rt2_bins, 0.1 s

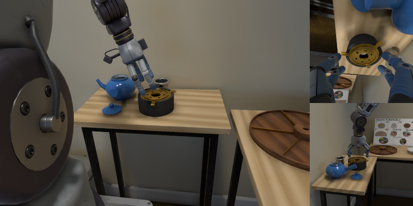R 822 -38 109, 11 -35 -93, 97 24 2, 98, tips 18 -56 147, 18 57 147, -18 51 147, -18 -51 147. Camera 179 -181 357, 88 16 -45, 16 -99 -5

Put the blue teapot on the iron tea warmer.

0 141 144 131 138 131 150 19 128 128 128 128 131 128 128 131 128 128 125 128
